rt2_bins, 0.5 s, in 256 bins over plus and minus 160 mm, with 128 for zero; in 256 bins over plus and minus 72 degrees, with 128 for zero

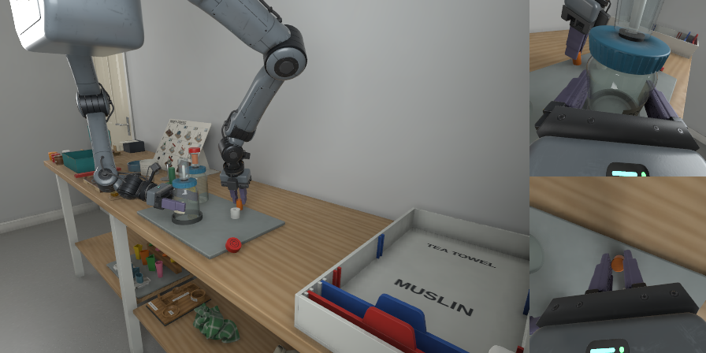R 432 -9 50, 32 20 -93, 52 -86 0, 22. L 257 45 73, 54 -83 -17, -84 -54 0, 86. Camera -228 -781 416, 69 67 -27, 70 -71 0

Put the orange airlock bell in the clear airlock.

0 126 129 141 128 128 129 221 128 128 128 128 128 128 65
